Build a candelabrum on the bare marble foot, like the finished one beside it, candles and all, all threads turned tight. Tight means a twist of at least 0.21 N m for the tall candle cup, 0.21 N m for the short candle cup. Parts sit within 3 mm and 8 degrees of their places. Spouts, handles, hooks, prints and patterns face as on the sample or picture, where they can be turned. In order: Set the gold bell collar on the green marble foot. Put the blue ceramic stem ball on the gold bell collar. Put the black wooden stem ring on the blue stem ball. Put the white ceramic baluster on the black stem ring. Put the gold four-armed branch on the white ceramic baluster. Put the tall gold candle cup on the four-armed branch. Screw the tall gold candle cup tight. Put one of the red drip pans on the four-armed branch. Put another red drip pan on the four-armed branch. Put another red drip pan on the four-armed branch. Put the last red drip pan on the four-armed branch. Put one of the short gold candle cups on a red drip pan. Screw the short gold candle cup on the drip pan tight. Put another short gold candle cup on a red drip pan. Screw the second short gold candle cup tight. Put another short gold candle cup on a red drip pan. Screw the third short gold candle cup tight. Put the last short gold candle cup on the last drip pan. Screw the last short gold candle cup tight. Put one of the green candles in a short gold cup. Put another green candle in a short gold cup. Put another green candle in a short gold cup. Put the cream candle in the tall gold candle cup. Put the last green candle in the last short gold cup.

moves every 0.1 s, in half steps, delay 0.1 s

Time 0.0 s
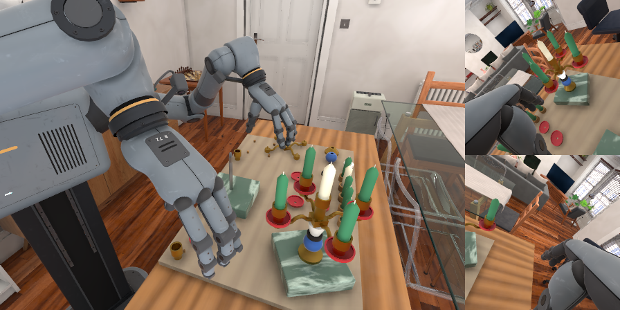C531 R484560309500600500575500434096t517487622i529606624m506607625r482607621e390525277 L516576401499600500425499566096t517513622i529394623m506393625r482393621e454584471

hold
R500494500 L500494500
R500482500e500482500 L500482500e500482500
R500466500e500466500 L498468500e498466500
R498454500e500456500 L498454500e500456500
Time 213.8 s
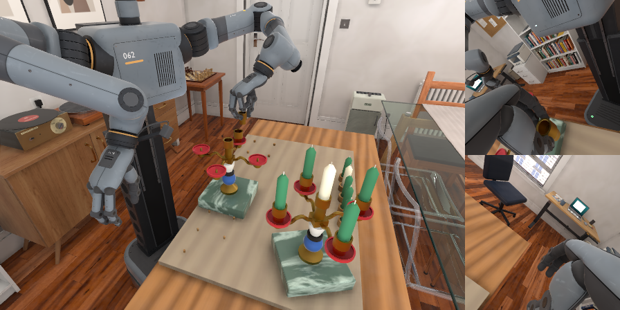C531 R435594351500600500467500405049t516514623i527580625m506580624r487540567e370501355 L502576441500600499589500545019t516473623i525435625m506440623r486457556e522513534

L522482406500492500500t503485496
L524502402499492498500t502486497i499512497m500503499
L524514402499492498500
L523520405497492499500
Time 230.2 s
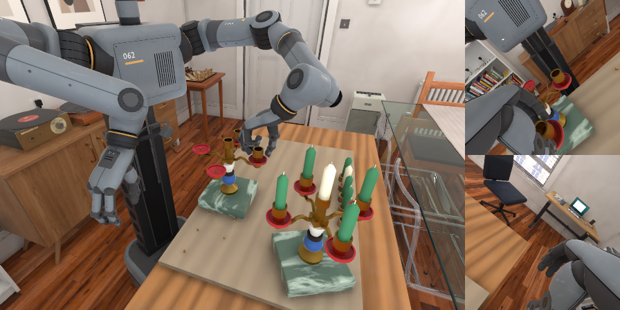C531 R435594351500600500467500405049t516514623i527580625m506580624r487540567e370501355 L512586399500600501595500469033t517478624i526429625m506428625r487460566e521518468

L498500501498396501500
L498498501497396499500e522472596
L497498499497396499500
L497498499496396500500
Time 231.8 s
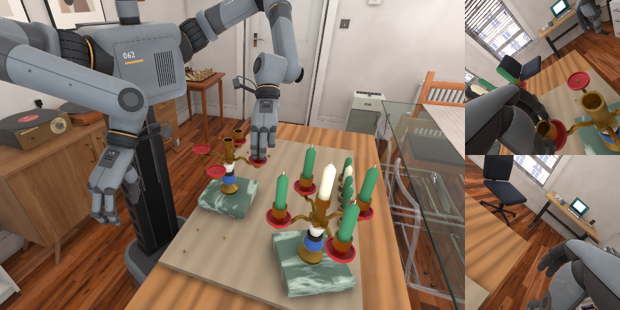C531 R435594351500600500467500405049t516514623i527580625m506580624r487540567e370501355 L511586398500600500512500599030t517476624i526430625m506430625r487460566e522493498

L502500504502542499500t500499500i500501500m500501500
L504502503501570502500t500492498i500503499m500502499r500500499
L503502501501592502500t501482495i499509497m500506497r500500497
L501502502500602500500t502476492i499514496m500510496
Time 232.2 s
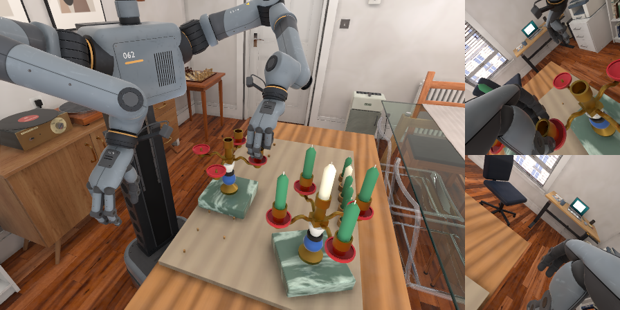C531 R435594351500600500467500405049t516514623i527580625m506580624r487540567e370501355 L512586399500600501550499586024t517473623i525432625m506433624r487460566e527504500

L500500500500604500500t502479493r500500497
L498500501502606499500t502479493i499516496m500510497r500500497
L499500503501606497500t502480494i499515496
L500500504501606497500t502481494i499514496m500509497r500500497
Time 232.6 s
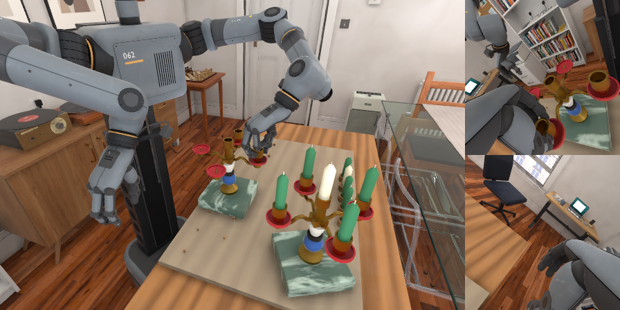C531 R435594351500600500467500406049t516514623i527580625m506580624r487540567e370501355 L512586399500600500597500525020t517471623i525433625m506435624r487460562e528516487

L500500504502604499500t502483495i499512497m500507498r500500497
L500500504502606499500t502486496i499510497m500506498e458500414
L501500506501606497500t502488496i499509497m500505498r500499498
L503500505503604496500t502489497i499508498m500504498
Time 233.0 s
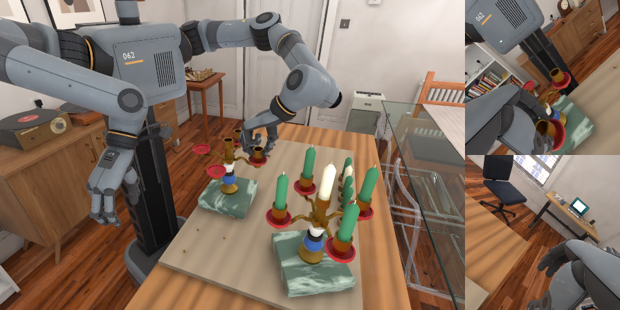C531 R435594351500600500467500406049t516514623i527580625m506580624r487540567e370501355 L512586398499600499585500448021t517471623i525433625m506435624r487460559e521519467

L503500505503604496500t502490498i499507498m500503499r500499499
L505500504501604497500t502486497i499508498m500504499r500499499
L505500504502604499500t503484496i499509498m500505499r500499499
L505500504502606499500t503483495m500506498r500499499
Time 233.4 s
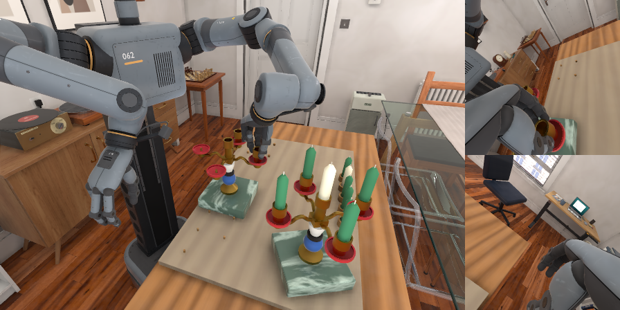C531 R435594351500600500467500406049t516514623i527580625m506580624r487540567e370501355 L511586399500600500523500403021t516473623i525434624m506435624r487458557e513516456

L504500503501606497500t503484496m500505498r500499499e486446503
L504500503499604498500t503485496i499507498
L504500503500604500500t503487497m500503499
L504500503500606500500t502488497i499506498
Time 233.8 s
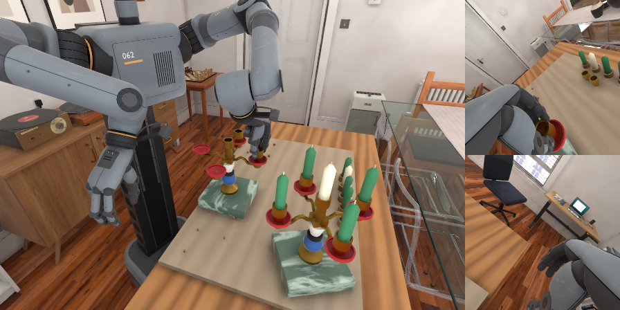C531 R435594351500600500467500406049t516514623i527580625m506580624r487540567e370501355 L511586399500600500447500415021t517473623i525435625m506436624r486457556e510506456

L505500502500606500500m500502499
L504500503499604498500t502489498
L503500501499604498500i500505499
L501500502500606500500t502486497e523466571
